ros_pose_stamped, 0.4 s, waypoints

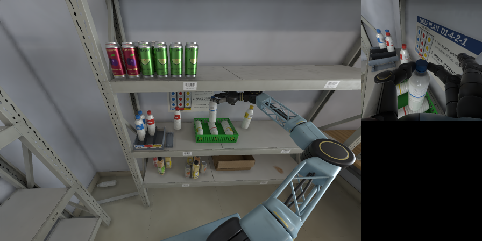R 830 -317 1252, 67 70 -26, 74 -67 11, 22, tips 0 -25 175, 30 95 176, 0 21 177, -30 103 173. Base. Head -15 34. Camera 26 179 1652, 80 -22 -56, -27 -96 0
pose: {position: {x: 0.8297, y: -0.3175, z: 1.2522}, orientation: {x: -0.712, y: -0.351, z: -0.571, w: 0.206}}
gripper: {position: 0.0223}
thumb: {thumb_x: 0.0000, thumb_y: -0.0250, thumb_z: 0.1749}
index: {index_x: 0.0303, index_y: 0.0948, index_z: 0.1764}
middle: {middle_x: 0.0000, middle_y: 0.0206, middle_z: 0.1775}
ring: {ring_x: -0.0303, ring_y: 0.1029, ring_z: 0.1734}
base: {forward: 0.0000, left: 0.0000, turn_left: 0.000}
head: {pan: -0.270, tilt: 0.595}

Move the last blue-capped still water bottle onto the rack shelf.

pose: {position: {x: 0.8200, y: -0.1673, z: 1.2450}, orientation: {x: -0.614, y: -0.476, z: -0.535, w: 0.332}}
gripper: {position: 0.0076}
thumb: {thumb_x: 0.0000, thumb_y: 0.0043, thumb_z: 0.1617}
index: {index_x: 0.0303, index_y: 0.0945, index_z: 0.1765}
middle: {middle_x: 0.0000, middle_y: -0.0227, middle_z: 0.1532}
ring: {ring_x: -0.0303, ring_y: 0.1078, ring_z: 0.1701}
